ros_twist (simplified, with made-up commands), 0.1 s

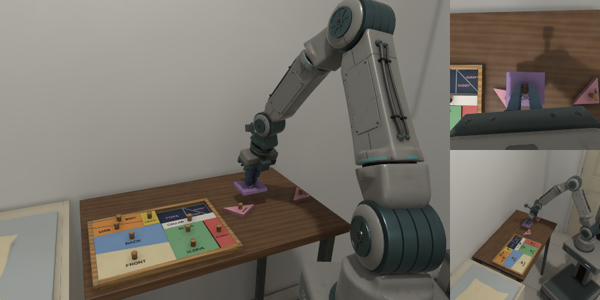R 256 -490 90, 17 -30 -94, -87 -49 0, 14. Base. Camera 340 449 554, 0 -93 -36, -100 -1 2

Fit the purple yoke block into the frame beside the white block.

twist: {linear: {x: 0.242, y: 0.099, z: -0.001}, angular: {x: 0.00, y: 0.00, z: 0.00}}
gripper: {position: 0.000}
cmd_vel: {linear: {x: 0.000, y: 0.000}, angular: {z: 0.00}}
